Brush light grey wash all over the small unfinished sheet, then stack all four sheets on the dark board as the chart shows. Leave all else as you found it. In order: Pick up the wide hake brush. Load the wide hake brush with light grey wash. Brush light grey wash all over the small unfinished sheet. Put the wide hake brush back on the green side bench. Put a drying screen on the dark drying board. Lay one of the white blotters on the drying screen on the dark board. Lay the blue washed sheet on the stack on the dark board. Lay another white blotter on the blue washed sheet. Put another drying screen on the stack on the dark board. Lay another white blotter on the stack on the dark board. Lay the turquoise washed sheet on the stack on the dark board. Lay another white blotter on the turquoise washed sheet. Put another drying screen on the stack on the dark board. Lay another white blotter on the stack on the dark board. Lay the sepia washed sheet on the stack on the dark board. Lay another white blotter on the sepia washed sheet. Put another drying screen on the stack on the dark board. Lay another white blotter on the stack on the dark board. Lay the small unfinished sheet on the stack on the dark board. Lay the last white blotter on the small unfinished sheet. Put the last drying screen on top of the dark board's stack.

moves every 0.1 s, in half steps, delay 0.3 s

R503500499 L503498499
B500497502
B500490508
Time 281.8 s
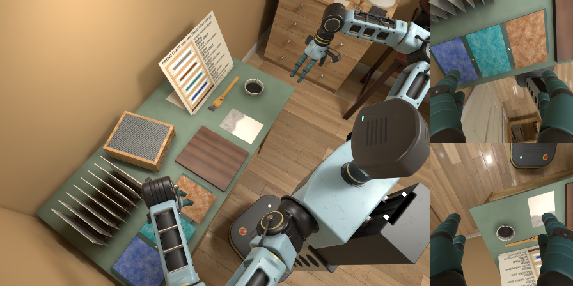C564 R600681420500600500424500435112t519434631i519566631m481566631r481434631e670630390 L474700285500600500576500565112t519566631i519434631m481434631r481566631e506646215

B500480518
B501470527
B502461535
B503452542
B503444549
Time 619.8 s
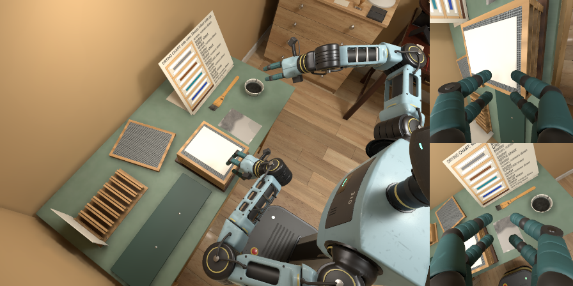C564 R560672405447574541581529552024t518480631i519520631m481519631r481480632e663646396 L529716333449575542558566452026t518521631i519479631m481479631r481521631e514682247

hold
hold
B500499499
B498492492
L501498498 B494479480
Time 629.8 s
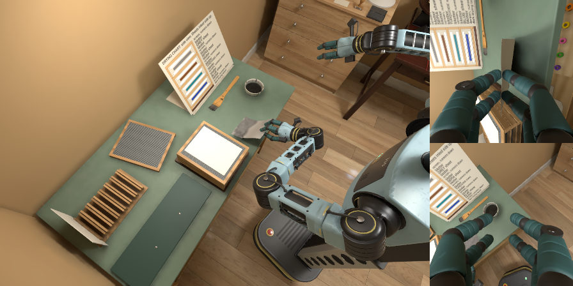C564 R616672433457574551590529534024t518480631i519520631m481519631r481480632e715646402 L566729384435558549546581465000t518508633i519493633m481492633r481508633e551690300

L458406530489500485500
L476442516t500494497r500491496
Lm500509497
hold
hold
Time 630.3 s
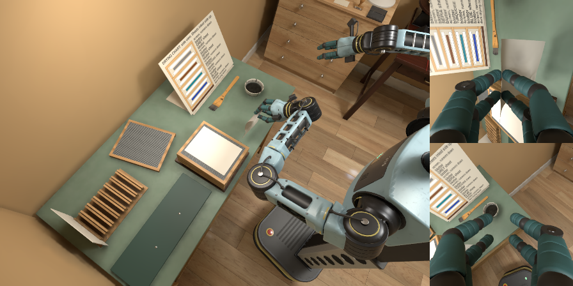C564 R616672433457574551590529534024t518480631i519520631m481519631r481480632e715646402 L556709391443570543556571458000t519508633i519493633m481492633r481507634e546679303

hold
hold
hold
hold
hold
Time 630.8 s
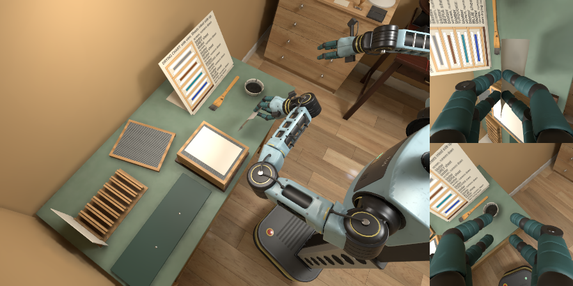C564 R616672433457574551590529534024t518480631i519520631m481519631r481480632e715646402 L556708391443570542556571458000t519509633i519493633m481493633r481508634e546679304

hold
hold
hold
L488468513500504500500
L481434527500508500500
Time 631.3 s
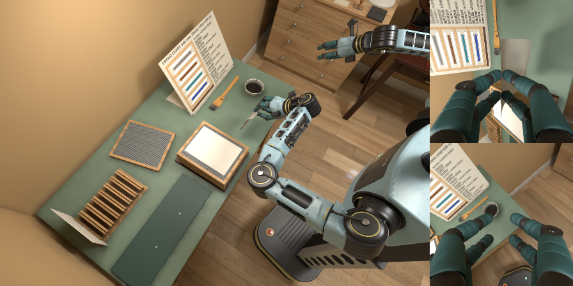C564 R616672433457574551590529534024t518480631i519520631m481519631r481480632e715646402 L556708391443570542556571458000t519509633i519493633m481493633r481508634e546679304

L475404535500510500500
L474392537500512500500
L475390540500516500500
L476398542500518500500e498442521
L483426532502516501500
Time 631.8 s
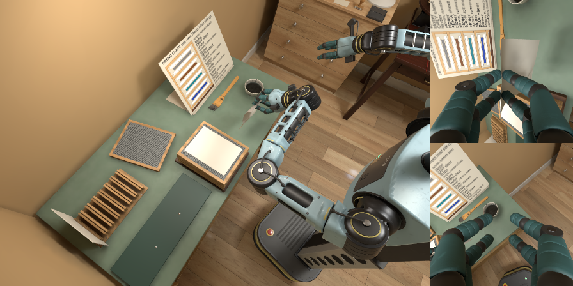C564 R616672433457574551590529534024t518480631i519520631m481519631r481480632e715646402 L553697396445571544554571455000t519509633i519493633m481493633r481508634e546674306

L488456519
hold
hold
L500498496500500500500
L500498496
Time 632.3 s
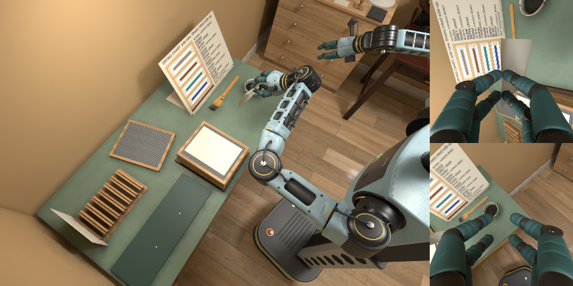C564 R616672433457574551590529534024t518480631i519520631m481519631r481480632e715646402 L550684402449570549550571451000t519509633i519493633m481493633r481508634e545666309

hold
hold
hold
B502508507
B506521520
